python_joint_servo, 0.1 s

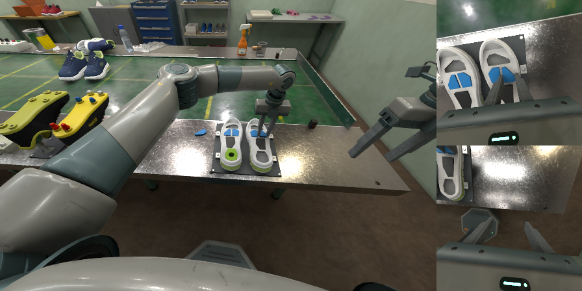R joints -44 110 58 125 -71 92 -129, 440 -393 207, 0 0 -100, 0 -100 0, 88. L joints 91 -5 -96 65 -86 85 -108, 647 -134 55, -1 0 -100, 6 -100 0, 32. Torso joints 705. Base. Head 8 49. Camera 132 8 541, 64 9 -76, 14 -99 0
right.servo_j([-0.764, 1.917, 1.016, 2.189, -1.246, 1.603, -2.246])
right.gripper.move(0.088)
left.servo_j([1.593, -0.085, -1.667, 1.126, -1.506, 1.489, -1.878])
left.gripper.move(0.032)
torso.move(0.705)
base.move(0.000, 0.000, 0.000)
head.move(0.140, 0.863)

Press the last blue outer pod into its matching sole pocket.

left.servo_j([1.589, -0.086, -1.670, 1.124, -1.508, 1.486, -1.879])
left.gripper.move(0.021)
head.move(0.138, 0.862)
